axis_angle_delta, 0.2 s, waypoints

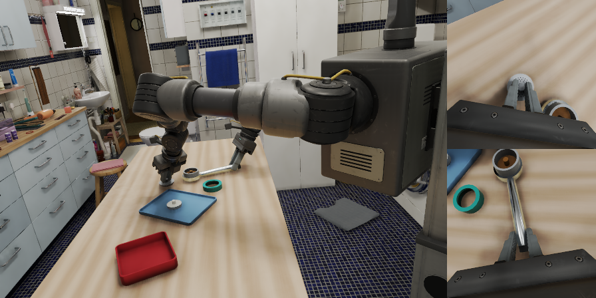R 611 40 18, 22 48 -85, 91 -41 0, 21. L 718 275 26, 53 1 -85, 2 -100 0, 14. Base. Camera -274 780 506, 74 -58 -34, -65 -76 -10

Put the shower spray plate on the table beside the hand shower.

right position: 0.0 0.0 0.0; gripper: 1.5
left position: 0.0 -0.1 0.0; gripper: 2.4
base: 0.0 0.0 0.0
